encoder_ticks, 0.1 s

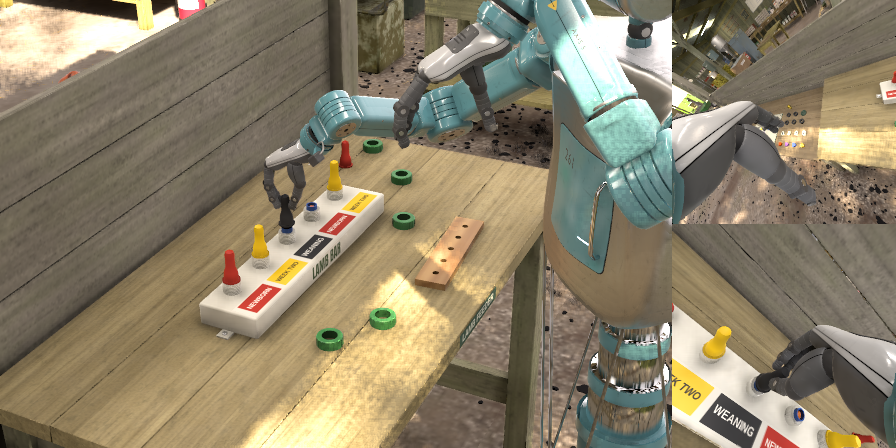R joints 42 38 -30 98 14 -95 64, 558 -362 132, 2 -2 -100, 75 -67 3, 13, tips 15 32 124, 24 59 126, 7 61 126. L joints 115 45 -54 100 81 -114 49, 459 250 530, 0 0 -100, -100 0 0, 96, tips 15 12 123, 21 -106 124, 4 -106 125. Torso joints 332. Base. Camera 885 1430 1087, -20 -85 -48, -97 24 -2
2524,2480,1708,3159,2206,970,2772,13,15,32,124,24,59,126,7,61,126,3357,2564,1435,3186,2966,747,2603,96,15,12,123,21,-106,124,4,-106,125,332,0,0,2048

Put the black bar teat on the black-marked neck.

2491,2488,1692,3205,2146,985,2811,10,15,34,124,24,58,126,7,60,125,3356,2564,1435,3186,2966,748,2602,96,15,12,123,21,-106,124,4,-106,125,332,0,0,2048
